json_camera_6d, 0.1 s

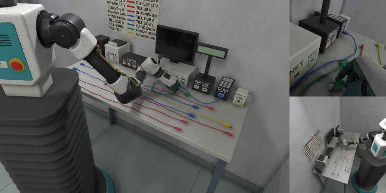R 175 -52 1227, 25 62 75, 88 17 -44, 19, tips 15 23 124, 15 71 125, 7 44 74, -10 40 66, -21 39 60. Base. Camera 695, 3 -81 -59
{"arm": {"position": [0.175, -0.052, 1.227], "rotation": [0.400, -0.769, 0.499, 0.882, 0.174, -0.438], "gripper": 0.019, "thumb": [0.015, 0.023, 0.124], "index": [0.015, 0.071, 0.125], "middle": [0.007, 0.044, 0.074], "ring": [-0.010, 0.040, 0.066], "little": [-0.021, 0.039, 0.060]}, "base": [0.000, 0.000, 0.000]}

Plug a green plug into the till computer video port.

{"arm": {"position": [0.178, -0.049, 1.226], "rotation": [0.330, -0.786, 0.523, 0.920, 0.145, -0.363], "gripper": 0.009, "thumb": [0.016, 0.032, 0.122], "index": [0.016, 0.062, 0.123], "middle": [0.007, 0.044, 0.072], "ring": [-0.010, 0.040, 0.065], "little": [-0.021, 0.039, 0.058]}, "base": [0.000, 0.000, 0.000]}
